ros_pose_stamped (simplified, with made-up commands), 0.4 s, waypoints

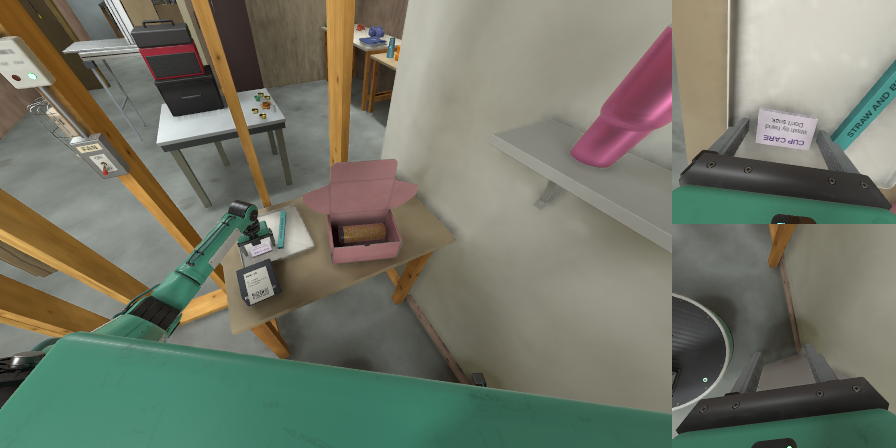R 202 -381 794, 37 -20 -91, 45 -82 36, 62. L 596 373 841, 0 0 -100, 53 -85 0, 99. Base. Head 7 50. Camera 129 10 1590, 64 8 -76, 12 -99 0
right_pose: {position: {x: 0.2020, y: -0.3814, z: 0.7940}, orientation: {x: 0.941, y: 0.264, z: 0.155, w: 0.148}}
right_gripper: {position: 0.0619}
left_pose: {position: {x: 0.5962, y: 0.3725, z: 0.8409}, orientation: {x: 0.961, y: 0.276, z: 0.000, w: 0.001}}
left_gripper: {position: 0.0992}
base: {forward: 0.0000, left: 0.0000, turn_left: 0.000}
head: {pan: 0.118, tilt: 0.868}

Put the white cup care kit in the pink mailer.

right_pose: {position: {x: 0.2019, y: -0.3813, z: 0.7940}, orientation: {x: 0.940, y: 0.264, z: 0.156, w: 0.148}}
left_pose: {position: {x: 0.5970, y: 0.3723, z: 0.8408}, orientation: {x: 0.961, y: 0.276, z: -0.001, w: 0.001}}
left_gripper: {position: 0.0932}
base: {forward: 0.0000, left: -0.0001, turn_left: 0.000}
